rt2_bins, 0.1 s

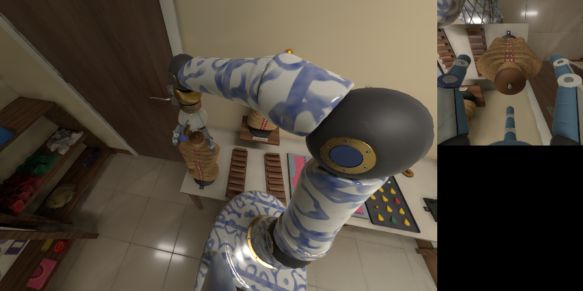R 279 358 387, 0 2 -100, 37 93 2, 142, tips 0 -81 147, 71 41 147, -71 41 147. Base. Camera 5 174 830, 50 18 -84, 33 -94 0

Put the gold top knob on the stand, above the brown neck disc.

0 128 127 133 128 128 128 4 128 136 128 124 125 128 132 125 128 128 128 128
